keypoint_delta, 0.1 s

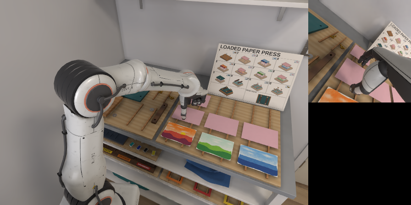R 142 671 711, 0 100 0, 44 0 90, 93, tips 22 9 177, 33 124 178, 9 123 178, -14 57 94, -31 56 85. Base. Camera 742, -3 66 75, 100 5 0

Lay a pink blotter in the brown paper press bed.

R501503502498499495502499503t500500500i500500500m500499500r500500499l500500500
